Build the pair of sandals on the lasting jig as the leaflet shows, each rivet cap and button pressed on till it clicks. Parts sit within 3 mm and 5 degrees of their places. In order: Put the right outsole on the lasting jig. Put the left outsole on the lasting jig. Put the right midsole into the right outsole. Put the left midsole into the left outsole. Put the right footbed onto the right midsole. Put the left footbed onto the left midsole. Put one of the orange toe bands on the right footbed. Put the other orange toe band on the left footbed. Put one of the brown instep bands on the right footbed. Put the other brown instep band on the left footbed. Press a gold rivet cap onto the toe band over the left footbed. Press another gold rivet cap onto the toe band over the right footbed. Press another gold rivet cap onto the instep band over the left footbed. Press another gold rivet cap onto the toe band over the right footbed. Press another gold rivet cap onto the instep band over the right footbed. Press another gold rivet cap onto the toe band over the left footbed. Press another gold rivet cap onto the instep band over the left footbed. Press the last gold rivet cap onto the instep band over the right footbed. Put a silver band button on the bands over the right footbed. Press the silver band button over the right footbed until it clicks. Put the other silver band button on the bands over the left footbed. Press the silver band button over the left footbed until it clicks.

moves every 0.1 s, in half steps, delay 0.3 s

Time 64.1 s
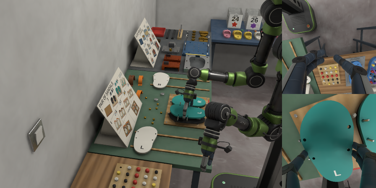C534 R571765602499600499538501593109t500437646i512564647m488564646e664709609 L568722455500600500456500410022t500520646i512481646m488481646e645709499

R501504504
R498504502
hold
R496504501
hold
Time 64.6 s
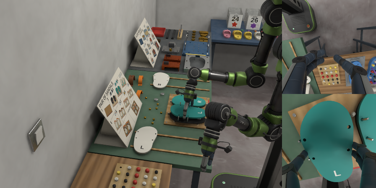C534 R572765602500600499539501592109t500437646i512563647m488564646e664709609 L568722455500600500456500410022t500520646i512481646m488481646e645709499

hold
hold
hold
Rt500526501m500475502
hold
hold
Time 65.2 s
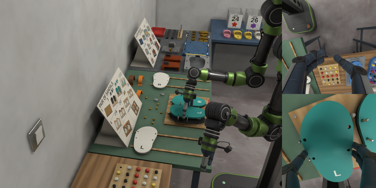C534 R571765602500600500539500592109t500437645i512563647m488564646e664709609 L568722455500600500456500410022t500520646i512481646m488481646e645709499

R500504500498498500500
R498506500
R498506498496498503500
R499504496
R501504496
R505506495
R508506497
R509506496
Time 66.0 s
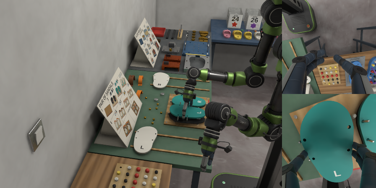C534 R570765602499600499538501592109t500437645i512564647m488564646e663709609 L568722455500600500456500410022t500520646i512481646m488481646e645709499

R510506498
R512506500
hold
hold
hold
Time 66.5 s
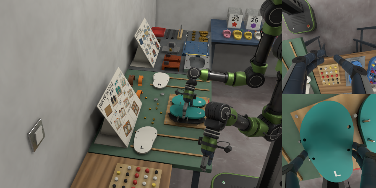C534 R571765601499600499538501593109t500437645i512564647m488564646e664709609 L568722455500600500456500410022t500520646i512481646m488481646e645709499

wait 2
R506506501500502498500
R509506503
R509504504
R507504507
R503504508
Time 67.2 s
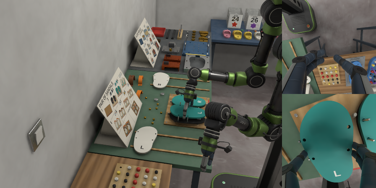C534 R572765601499600499538501592109t500437645i512563647m488563646e665709609 L568722455500600500456500410022t500520646i512481646m488481646e645709499

R501504508
R497504507
R497504505
R494504501
hold
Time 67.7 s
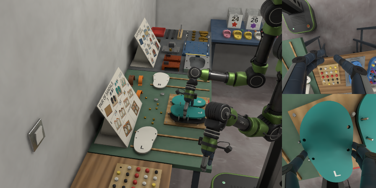C534 R572765602499600499538501592109t500436645i512563647m488563646e665709609 L568722455500600500456500410022t500520646i512481646m488481646e645709499

hold
hold
R500504500
hold
hold
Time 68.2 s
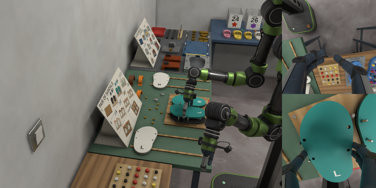C534 R571765602500600499539501592109t500436645i512563647m488563646e664709609 L568722455500600500456500410022t500520646i512481646m488481646e645709499

R504496511
R509490525
R512490543
R513492548
R511494539
hold
R504498509
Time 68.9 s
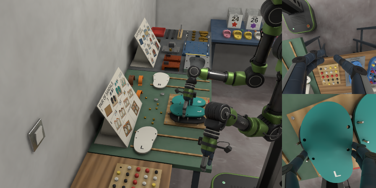C534 R571764605500600499539501592109t500436645i512563647m488563646e664709609 L568722455500600500456500410022t500520646i512481646m488481646e645709499

hold
hold
hold
hold
R498498480502498502500
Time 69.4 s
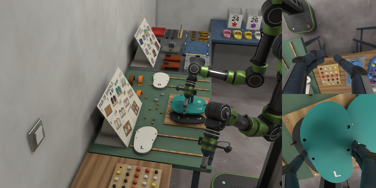C534 R573764610500600499539501592109t500436645i512563647m488563646e664709610 L568722455500600500456500410022t500520646i512481646m488481646e645709499

R495498460
R493500450503498504500
R496502456
R499504470
hold
Rt500527502i500478502m500476503
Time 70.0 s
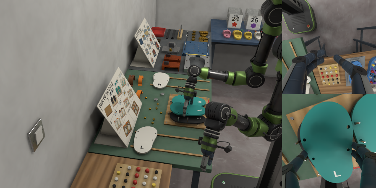C534 R571764604498600500538500593109t500436645i512563647m488563646e665709609 L568722455500600500456500410022t500520646i512481646m488481646e645709499

hold
hold
R502500500
R500506500500498500500
R500510500
